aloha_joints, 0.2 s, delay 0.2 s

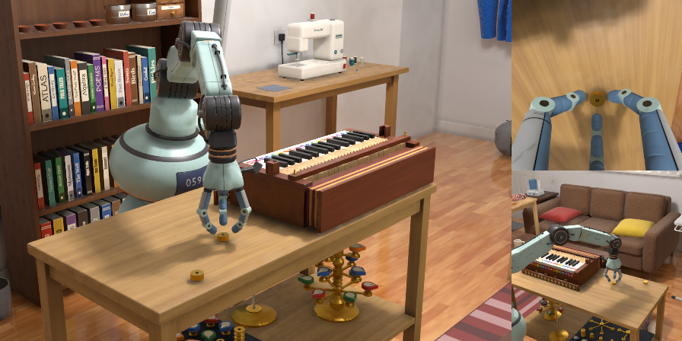R joints 33 52 53 7 66 6, 531 -363 37, 0 0 -100, 75 -67 0, 39, tips 0 -28 147, 24 14 146, -24 14 147. Torso joints 162. Base. Camera 1544 -1339 602, -65 70 -30, 73 68 -1
[0.584, 0.899, 0.933, 0.117, 1.153, 0.106, 0.28, 0.000, -0.028, 0.147, 0.024, 0.014, 0.146, -0.024, 0.014, 0.147, 0.162, 0.000, 0.000, 0.000]

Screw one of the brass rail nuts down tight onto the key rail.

[0.584, 0.930, 0.932, 0.119, 1.125, 0.102, 0.28, 0.000, -0.028, 0.147, 0.024, 0.014, 0.146, -0.024, 0.014, 0.146, 0.162, 0.000, 0.000, 0.000]
